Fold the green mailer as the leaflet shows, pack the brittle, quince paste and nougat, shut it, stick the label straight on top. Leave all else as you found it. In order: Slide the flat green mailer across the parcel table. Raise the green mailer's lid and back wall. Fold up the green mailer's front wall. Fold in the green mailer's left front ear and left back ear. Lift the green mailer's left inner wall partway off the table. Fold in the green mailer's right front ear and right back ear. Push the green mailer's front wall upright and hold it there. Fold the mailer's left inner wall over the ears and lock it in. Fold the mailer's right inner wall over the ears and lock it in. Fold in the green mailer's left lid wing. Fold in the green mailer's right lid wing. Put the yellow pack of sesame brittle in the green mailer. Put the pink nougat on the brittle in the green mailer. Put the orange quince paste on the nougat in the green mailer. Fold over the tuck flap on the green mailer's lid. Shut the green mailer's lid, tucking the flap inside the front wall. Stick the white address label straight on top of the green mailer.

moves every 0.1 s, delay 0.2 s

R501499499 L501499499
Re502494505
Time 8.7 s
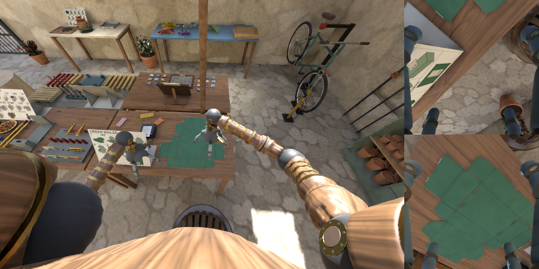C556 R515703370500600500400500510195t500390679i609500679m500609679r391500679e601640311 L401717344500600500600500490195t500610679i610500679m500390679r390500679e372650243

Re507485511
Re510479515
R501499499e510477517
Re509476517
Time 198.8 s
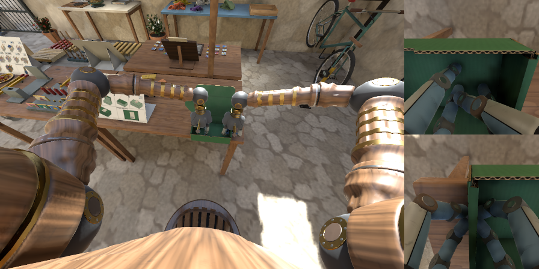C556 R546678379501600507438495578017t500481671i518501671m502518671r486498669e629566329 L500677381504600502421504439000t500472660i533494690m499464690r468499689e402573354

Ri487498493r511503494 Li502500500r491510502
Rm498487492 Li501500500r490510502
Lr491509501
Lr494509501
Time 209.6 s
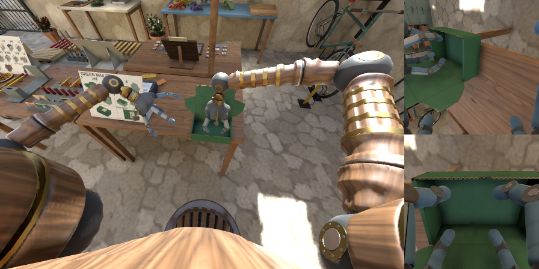C556 R521659376501600499438501579099t500441679i559500679m500559679r441500679e612555339 L452642379572569497447552433195t500624670i624500670m500378671r375500670e345595293

R502525504e495517503 L501499502500498497500t500497502i495500503m500504503r506500504
R502522504 L501499502500498497500t500494504i491500505m500508504r506500503
R501517504501499500500 L501500502500498497500t500493504i496500502m500504502r506500503
R502512505501497500500 L501500502501498497500t500490503i493500503m500508503r506500503
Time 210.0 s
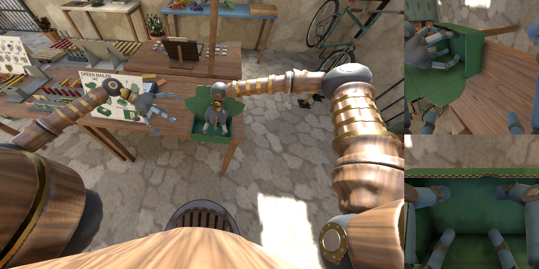C556 R521672379501600499438501578099t500440679i559500679m500559679r441500679e609563340 L452642381576565499452555432195t500617675i617500674m500383675r382500674e345599291

R503505507501495500500 L501500502501499497500t500492502i497500502m500502502
R503500508500494500500 L501500502501499497500t500494501i493500502m500506502r507500502
R503499509500493500500 L501500502500498497500t500496500i493500501m500507501r509500501
R503499509500493500500 L501499502500498497500t500496500i495500500m500508500r507500501
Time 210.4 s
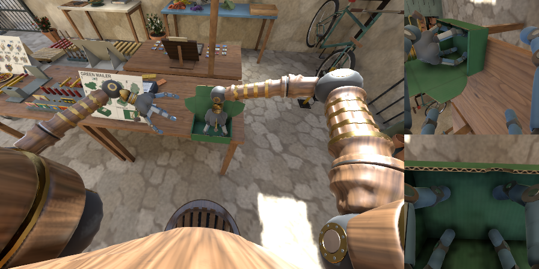C556 R521678383501600500435501576099t500440679i559500679m500559679r441500679e608567341 L452642382579561501456558431195t500607679i610500678m500390678r388500678e346602290

R503499508500493500500 L501499502500498497500t500499500i496500500r505500500
R503499508501493500500 L502500502501498496500t500495500i496500500m500504500r505500500
R503500508501493500500e497500501 L502500502501498496500t500493500i495500500m500505500
R503500508500493500500e495500502 L501500501500498497500t500491500i492500500m500505500r505500500
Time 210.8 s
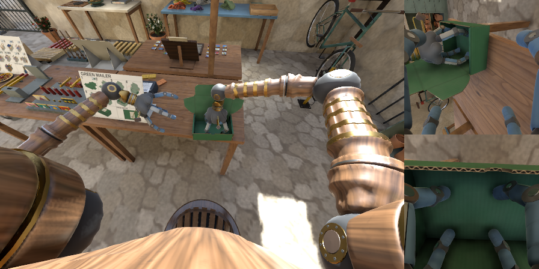C556 R522678387501600499427501568099t500440679i559500679m500559679r441500679e607567341 L453642384582558504461560430184t500602679i603500679m500398679r397500679e347606288

R503499508500494500500 L501500501500498497500t500494500i496500500m500505500r504500500
R503499507500494500500 L501500502500498497500i493500500m500505500r508500500
R503499507500493500500 L501499503501499497500t500495500i496500500m500505500r504500500
R503499507500493500500 L501500502501499497500t500494500i492500500m500509500r507500500
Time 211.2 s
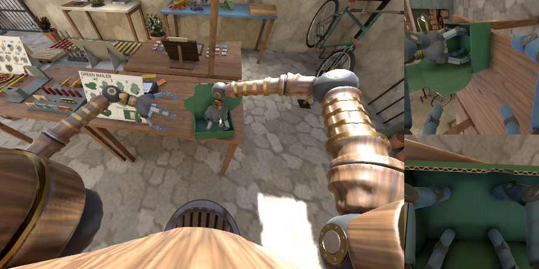C556 R523678391501600500420501560099t500440679i559500679m500559679r441500679e606567342 L453643385585553506467562429170t500593679i595500679m500404679r403500679e348610286

R502499508500493501500 L502500502500498497500t500494500i496500500m500505500
R502501506500494501500 L501500502500498497500t500494500i493500500m500505500r509500500
R502505502 L501500502501498497500t500495500i496500500m500505500r505500500
R501509499 L501500502501498497500t500494500i492500500m500505500r508500500
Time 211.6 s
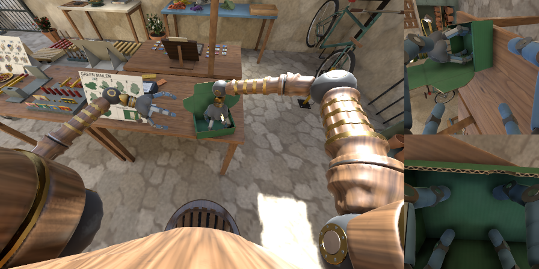C556 R524678394500600499414501551099t500440679i559500679m500559679r441500679e605568342 L453643386587549508471564429156t500587679i589500679m500411679r410500679e349613285

R501510497 L501499502500498497500t500494500i496500500m500505500r505500500
R502512497i501500500r499501500e495506502 L501500502500498496500t500494500i492500500m500505500r505500500
R502512497m500501500e495505502 L502501503500498496500t500495500i496500500m500505500r505500500e503507500
R502512497500500499500 L502501504500498497500t500494500i492500500m500509500r505500500
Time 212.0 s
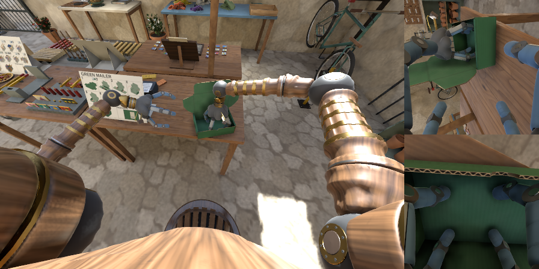C556 R524680396500600500413500549099t500440679i559500679m500559679r440499679e605570342 L453643388589545511476566428144t500580679i582500679m500416679r418500679e351617284

Rm500501501 L501500504501498497500t500494500i495500500m500505500r505500500
L502500502501499497500t500494500i492500500m500508500r508500500
L501499502500499497500t500498500i495500500r505500500
Ri502500501 L501500503500498497500t500496500i495500500m500509500r508500500
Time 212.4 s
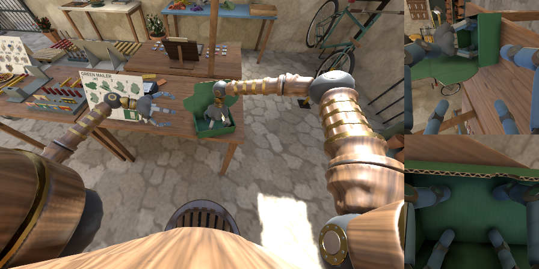C556 R524679396500600500413500549099t500440679i559500678m500559678r440500678e605569343 L454643390591540514482567428129t500573679i575500679m500424679r423500679e352620283

Ri502500502m500502502r499501501 L501500503500498497500t500496500i495500500m500505500r505500500
L502500503500498497500t500495500i491500500m500508500r509500500
Ri503500502 L502500503501498497500t500495500i495500500m500505500r505500500
Ri503500502 L501500503501498497500t500495500i495500500m500509500r505500500
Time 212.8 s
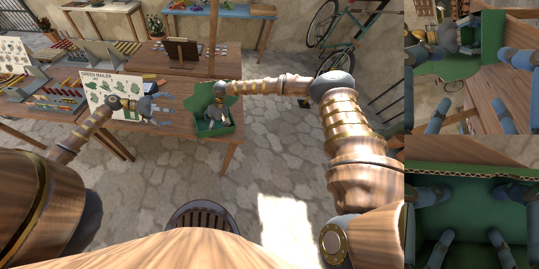C556 R524679396500600500413500549099t500440679i559500678m500559678r440500678e605569343 L454643392592535516487568428117t500568679i570500679m500431679r431500679e354623282

L501499503500498497500t500495500i495500500m500505500r505500500
L501500503500498496500t500495500i490500500m500505500r509500500
Rr499501501 L501500503500498496500t500495500i495500500m500505500r505500500
Rm501503502r499502502 L501500502500498497500t500495500i494500500m500509500r505500500
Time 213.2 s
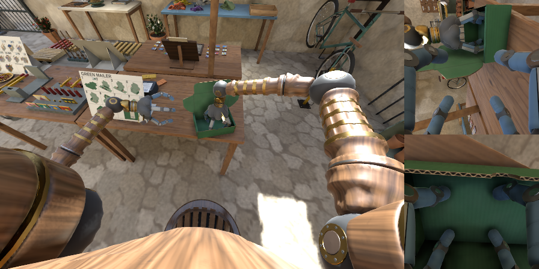C556 R524679396500600500413500549099t500440679i559500678m500559679r440500678e605569343 L454643393593531519492569428104t500562679i563500679m500439679r437500679e356627281

Ri504500503 L502500502500498497500t500494500i494500500m500505500r505500500
L502500503501499497500t500491500m500507500r510500500
Ri504500502 L502500503501499497500t500494500i494500500m500505500r505500500
L502501503500498497500t500494500i494500500m500509500r505500500
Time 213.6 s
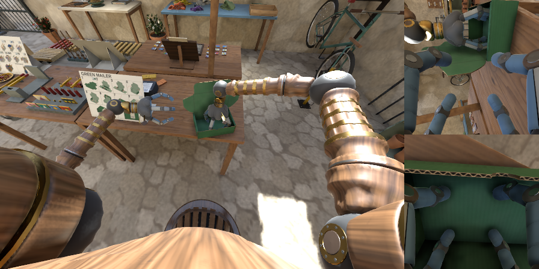C556 R524679396500600501413499549099t500440679i559500679m500559679r441500679e605569343 L454643395594526522498569428090t500556679i555500679m500446679r444500679e358631280

Ri505500502m500503501 L501501503500498497500t500494500i494500500m500505500r505500500
Rm500504500 L501500502500498497500i494500500m500505500r505500500
L501500502500498497500t500494500i494500500m500505500r505500500
Rr498501501 L502500502500499497500t500495500i494500500r505500500
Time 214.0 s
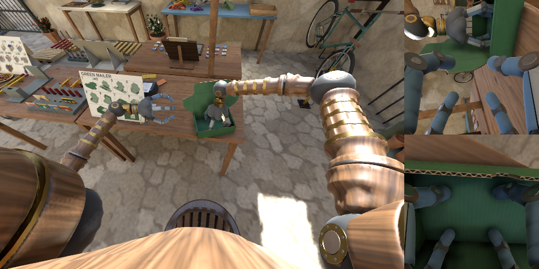C556 R524679396499600501413499549100t500440679i559500679m500559679r441500679e606569343 L454644396595521524503570428075t500548679i548500679m500453679r451500679e361634279

Lm500505500r505500500
Lt500496498i494500498m500505498r506500498
Ri506500502 Lt500499500i498500500m500501500r501500500
Lm500501500r501500500
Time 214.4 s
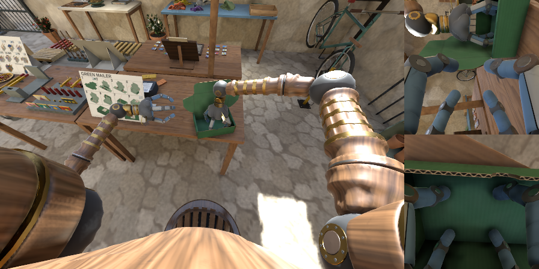C556 R524679396500600500413500549101t500440679i559500679m500560679r441500679e605569343 L455644397595517526507569428063t500541679i542500679m500458679r457500679e363636278

Rr497501501
Ri506499501m500502500
L501499501
hold
Ri507499502
hold
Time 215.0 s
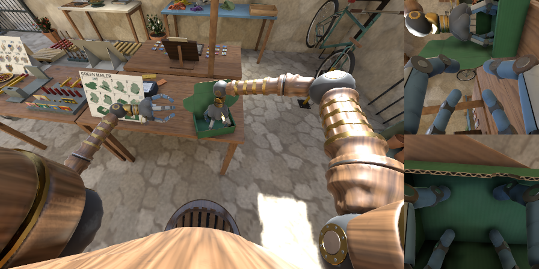C556 R524679396500600500413500549101t500440679i559500678m500560678r441500679e605569343 L455644398595517526507570428060t500540679i540500679m500460678r459500679e363636278

hold
L502500522500501500500e503492525
Rm499502501 L503500543500503500500e509485549
L507500546500504500500e513484553
L512499538501503500500e515488544
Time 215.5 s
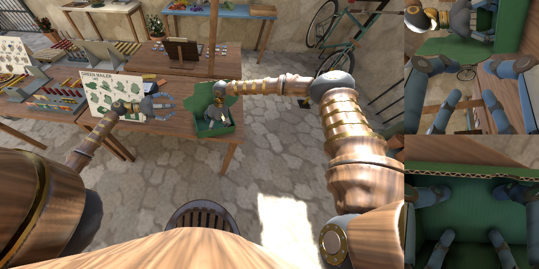C556 R525679396500600500413500549101t500440679i559500678m500561678r440500679e605569343 L455644404595517524506570428060t500540679i540500679m500460678r460500679e363635283

Ri508499503m500501502 L521498526
Rt500501500r496501502 L529499515
L534500508
L534500503e510501512
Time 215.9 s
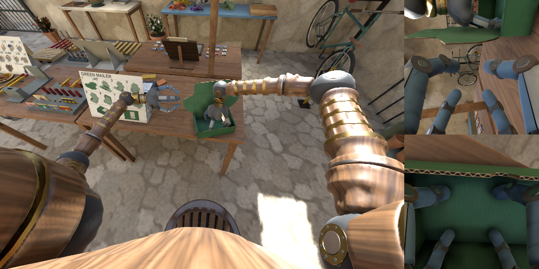C556 R524679396500600500413500549101t500440679i559500678m500560679r441500679e605569342 L461644418597517520502570429060t500540679i540500679m500460678r460500679e369630302

Rm499502501 L525499492
L512499481
L506499476
Ri509500502 L506499476i501500500
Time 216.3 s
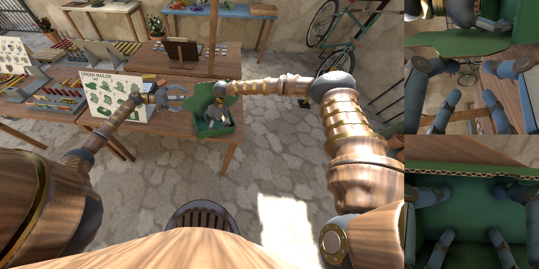C556 R524680396499600500413499549100t500440679i559500679m500560679r441500679e605569342 L473644417596517520503570429060t500540679i540500679m500460678r460500679e372631305

Rm499502500 L510500478e495504488
L514501481t500503500i505501500m500497500r498500500
L516500485i506502500
Rr495501501 L519499489t500504500i506502500
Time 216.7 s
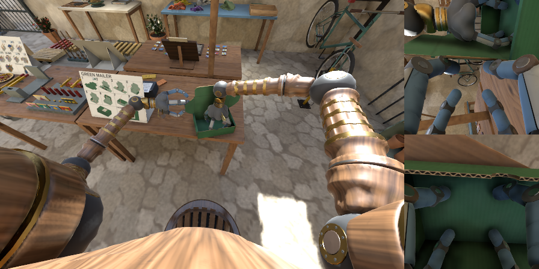C556 R524679396499600501413499549100t500441679i559500679m500560679r441500679e606569342 L476644408596517521503570429059t500539679i538499679m500460678r459500679e370634297

L521499493t500507500i509502501m500496500r497500500
Ri510499503 L522500497t500506500i510502502m500498500
L523500501t500502500i512502503e506498513
L524500503t500497500i507501504m500502500r503500500
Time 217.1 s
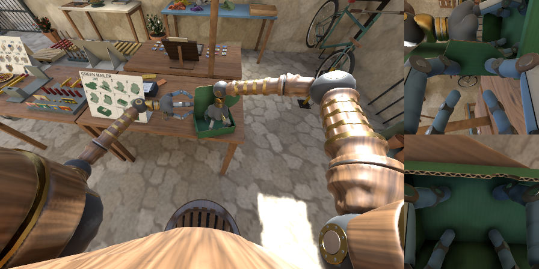C556 R525679396500600501413499550100t500441679i559500678m500560679r440500679e606569342 L483644404596517521503570429068t500545679i538499676m500456678r457500679e370636295

Rt500499500i511499503 L520500505i499499502m500503500r503500500
Rm499501500r495501501 L514500504t500496500m500504500r505500500
L509500504t500496500i495499500m500504500r505500500
L506500503t500496500i494499500m500504500r505500500
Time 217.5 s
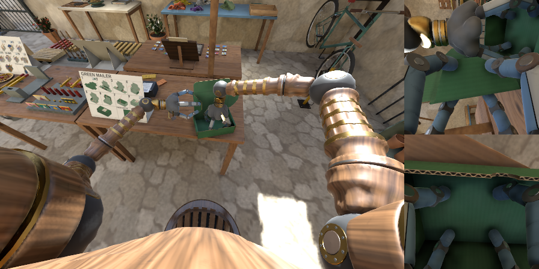C556 R524679396500600500413500549100t500441679i559500679m500560679r440500679e605569343 L492644406596517520503570429066t500543678i544501679m500458679r458500679e373635300

Ri512499502 L505500502t500496500i494499500m500504500r505500500
L505500502t500494500i492499499m500504500r505500500
L505500502t500496500i494500499m500504500r505500500
L504500502t500494500i499500499m500507500r505500500
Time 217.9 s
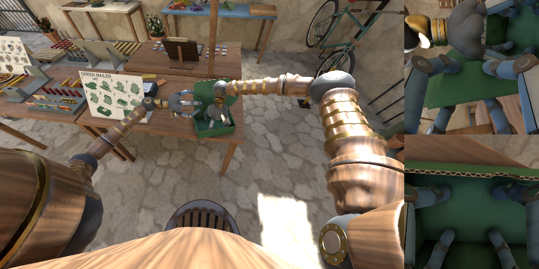C556 R524679396500600500413500549101t500440679i559500679m500560679r440500678e605569343 L494644407596517521503570429057t500538678i539500679m500462679r464500679e374636302

L504500502m500499500r505500500
L504500502t500496500r505500500
Ri513499503 Lt500496500r504500500
Lt500497499i494499498m500508498r506500497
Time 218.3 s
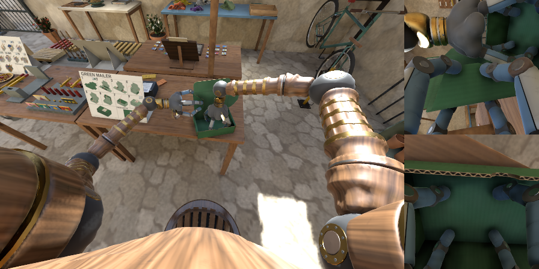C556 R524679396500600500413500549101t500440679i559500678m500560678r440500678e605569343 L495644408596517521503570429047t500532678i537501678m500465679r469500679e375635303

Rt500501500 Lt500496498i493499497m500510497r506500496
Rm499500501 Lt500496497i492500497m500511497r507500496
Rr495502502 Lt500495498i494500498m500507498r507501497
Li494500499r507501498
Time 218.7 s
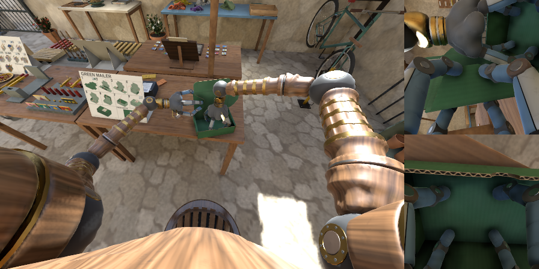C556 R524679396500600500413500549101t500440679i559500679m500560679r440500678e605569342 L496644408596517521503570429040t500529678i533500677m500470677r473500677e375635303

Ri514499503 Lt500496499i494499499m500504499r507501498
Lt500496498i494499498m500505498r508501497
Rr494502502 Lt500495498i493499498m500506498r509501496
Lt500495498i493499497m500507497r510501495
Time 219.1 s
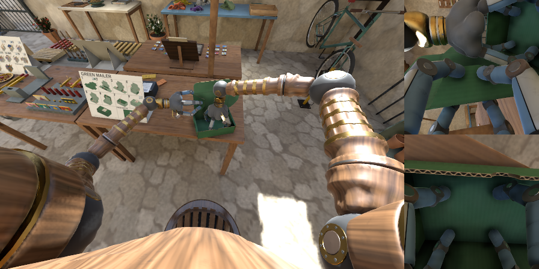C556 R524679396500600500413500549100t500440679i559500679m500560679r441500679e605569342 L496644408596517521503570429031t500525676i529501676m500475676r477500677e375635303

Lt500495499i493499498m500506498r510501496
Lt500497499i496500498m500504499r507501497
L500499498t500501500i501500500m500499500r501500500
Rr493502502 L498499497t500501500i502500501m500498501r498500501
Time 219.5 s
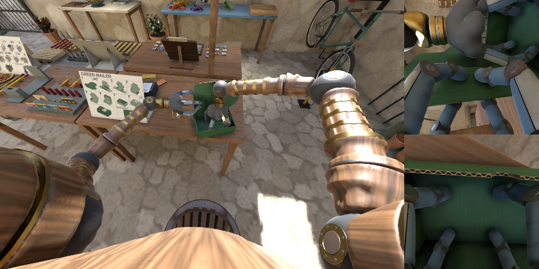C556 R524679396500600500413499549100t500441679i559500679m500560679r441500679e605569342 L496644408596517521503570429021t500521675i523501674m499481674r481500675e375635303

Rt500499500i514500503 L497500497t500502500i503500501m500497501r498500500
L497500498i501499501
Ri515500502 L498500498t500501500i501499500m500498500r499501499
L498500497t500502500i502499500m500497500r498501500
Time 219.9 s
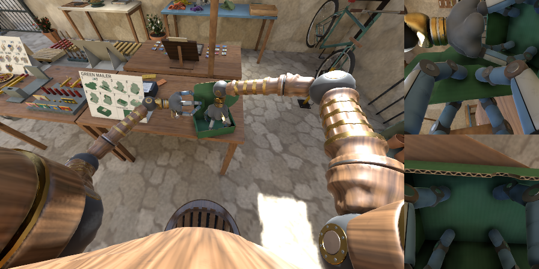C556 R524679396500600500413499549100t500440679i559500679m500560679r441500679e605569342 L494644407596517521503570429025t500523675i526502675m499478675r479499676e375636302

L497500497t500509501i510498501m501489501r489502501
L497500497t500506502i508498501m501492502
Rr492502502 L495499496t500510502i514497502m501486502r484502501
Rm498500500 L492499496t500506502i512497502m501493502r488501501e495496497
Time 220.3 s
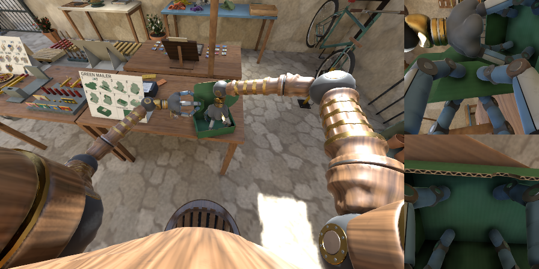C556 R524679396500600500413499549101t500440679i559500679m500560679r441500679e605569342 L493644407596517521503570429036t500528676i531502676m499472676r473499677e374636301

Rt500501500 L485500495t500512502i518497502m501488502r489500502
L477500494t500507501i513498501m500495501r497500501
Ri515499503 L466500493t500507501i512499501m500495501r497500501
L462499493i501501500e487498485
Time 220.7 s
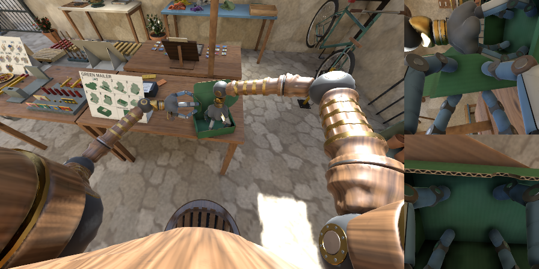C556 R524680396500600500413500549100t500440679i560500679m500560679r441500679e605569342 L487644405596517521503570429059t500539678i547499678m500460678r458500678e372636298

Rr491502502 L475499495i494501500e491496492
Ri516499503 L492500498i490501500e498498500
Li492501500e501499504
hold
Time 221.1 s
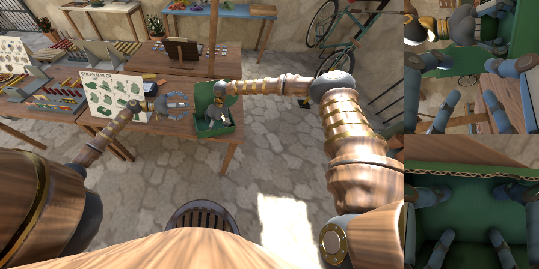C556 R525680396500600500413500549100t500441679i559500679m500560679r441500679e605569343 L475644402596517521503570429066t500543679i550499679m500457679r457500679e367635291

hold
L499497492t500503500i502500500m500497500r497500500
R501511497 L498496484
R501504496500504499500 L498495481t500507500i506500500m500493500r494500500
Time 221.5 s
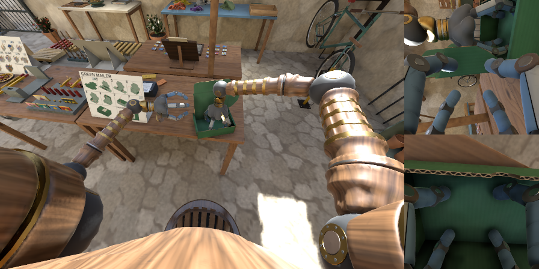C556 R524679396500600500413500549100t500441679i559500679m500560679r441500679e605569343 L475644402596517521503570429066t500543679i544500679m500457679r457500679e367635291

R500497496500507499500i517499503 L498495481499501500500t500502500i502500500m500497500r498500500
R499496498500508500500m501500500r493500501 L497494481t500506500i507500500m500493500r493500500
R498496501500507500500i503500500r502499499 L497494480t500502500i503500500m500497500r497500500
R498497504501507499500i489501498r506498498 L498495480500501501500t500507500i508500500m500492500r492500500e493496490
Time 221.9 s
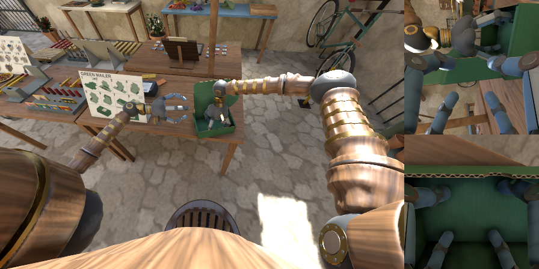C556 R524678395500600500417500555100t500441679i573499682m499560679r433502681e605568342 L473642393596517521503569428077t500548679i548500679m500452679r452500679e365636284

R497498505501507500500i486501497r507498498 L499495481500502502500t500502500i502500500m500498500r498500500e492493492
R498499505500507500500i488501498r505499499 L500496482500502504500t500507500i507500500m500493500r493500500e490490496
R498500505500507500500t500499500 L502496482500502506500t500502500i502500500m500498500r498500500e487485499
R498500505500506500500i497500500 L503497482500503509500t500505500i506500500m500494500r494500500
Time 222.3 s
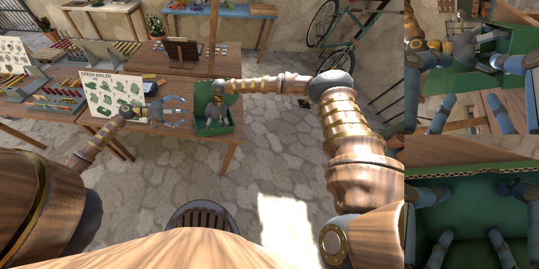C556 R523678397500600500423500564100t500441679i564500680m500560679r438500679e604568343 L472640385596519519501569428088t500554679i554500679m500446679r446500679e361635278

R498500505500506500500 L504497481500504512500t500503500
R497500504500507500500 L506498482499505514500i503500500m500497500
R497499504501507500500 L508498482499505516500
R498499504501507500500 L509498482499505517500e483450529
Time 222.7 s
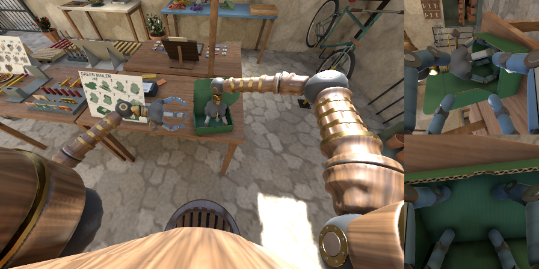C556 R522678399501600499430501571101t500440679i560500679m500560679r440500679e601569343 L473639378593534515487568428098t500559679i559500679m500441679r441500679e354625278

R498500504500506500500 L509498482499505518500
R498500504500506500500 L509499482499506518500
R498500504500507501500m500499500e492502503 L509499482499506518500
R497499504501507501500 L509498482500505518500
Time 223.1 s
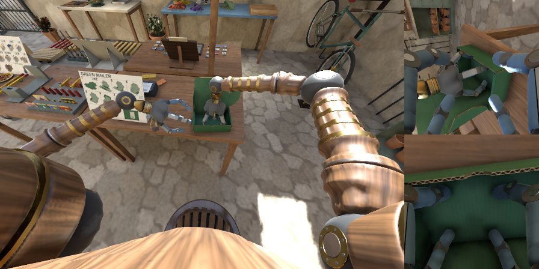C556 R520678402501600499437501578101t500440679i560500679m500560679r440500679e599570344 L477640370582557508465561429099t500559679i559500679m500441679r440500679e346604288

R497499504501507500500 L509498482500505518500
R498499504500507500500t500501500 L509499482499505518500e513452539
R498500504500506500500 L509499483499505518500e518453540
R497500504501506500500m500501500 L510499482499506518500e523459540
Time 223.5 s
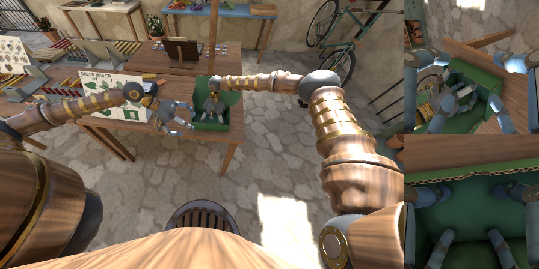C556 R519678404501600500446501584100t500440679i560500679m500559679r440500679e597570345 L480640362564577502445548432099t500559679i559500679m500441679r440500679e346583303

R497500504501507500500 L509499483499505516500e526464537
R497499504500507500500 L506499489499503510500
R497499504500507500500 L502499496
R497499504500507500500t500499500
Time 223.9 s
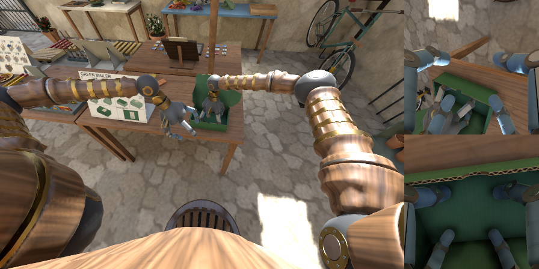C556 R517678406501600500455500589099t500441679i560500679m500559679r440500679e594570345 L482641355543590497430531436099t500559679i559500679m500441679r440500679e355564319

R497499504501507500500
R497500504501506500500
R497500504500506500500m499501500
R498500504500507500500
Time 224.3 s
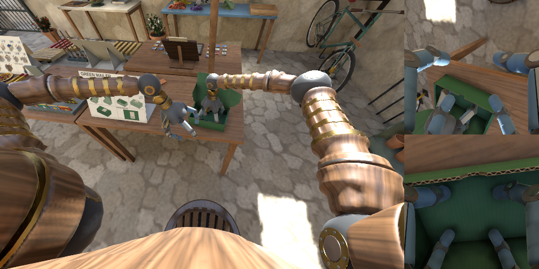C556 R516678408501600500464500593100t500440679i560500679m500559679r440500679e592571346 L482641355542591496430530436099t500559679i559500679m500441679r440500679e356562321

R498499504501507500500
R497499504501507500500
R496499505500507501500
R497499505500507501500
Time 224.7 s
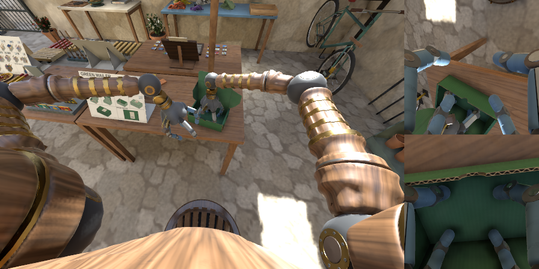C556 R514678410501600500473501596100t500440679i560500679m500560679r440500679e589572347 L482641355542591496429530436099t500559679i559500679m500441679r440500679e356562321

R497499504501507500500e489500503
R497500504501506500500
R497499504501506500500
R497499504500507500500t500501500
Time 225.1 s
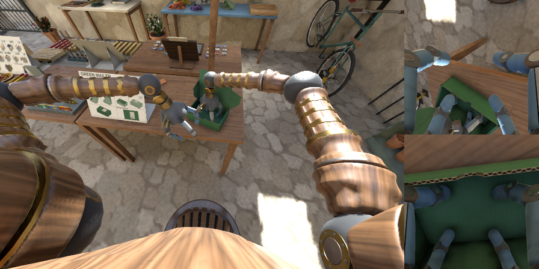C556 R512678413501600500484500599100t500440679i560500679m500560679r440500679e586572347 L482641355542591496429530436099t500559679i559500679m500441679r440500679e356562321

R497497504500506500500
R497488500500501500500m500501499
R497477496501496500500
R497467493501496500500m501500500e504481500
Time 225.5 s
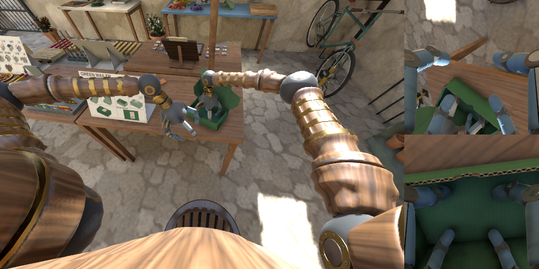C556 R511677415501600499492501600100t500441679i560500679m500560679r440500679e583573348 L482641355542590496430530436099t500559679i559500679m500441679r440500679e356562321

R496461490500498500500e502477501
R495458483e506476499
R495459475m500499500r501500500e511478497
R502464471500498502500i499500500e522477493
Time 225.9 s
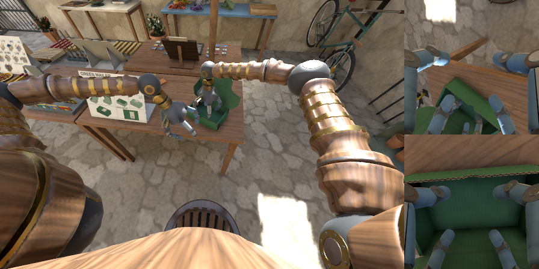C556 R509662412501600501487500599100t500441679i560500679m500560679r440500679e586564348 L482640355542591496429530436099t500559679i559500679m500441679r440500679e356561321

R512472467501496504500t500502500i498500500m500497500r503500500
R527480468502493508500t500503500i495500499m500496500r504500500
R540489470503491510500t500502500i497500500m500498500r502500500e565501473
R547494471503489512500t500503499i495500499m500497499r504500499e570505465
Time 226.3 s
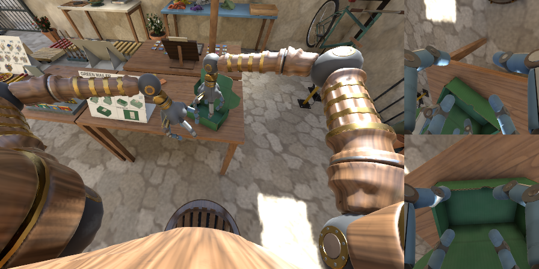C556 R511648399496600503483497598098t500442679i559500679m500559679r441500679e597553344 L482641355543590496430530436099t500559679i559500679m500441679r440500679e357562321

R549495471503488513500t500507498i490500498m500491498r510500498e569511459
R549496471503489513500t500501500i499500500m500499500r501500500e567518453
R548496471504489512500t500504500i493500499m500493499r506500499e562519448
R548496471504489512500t500499501i502500501m500501501r498500501e557523444
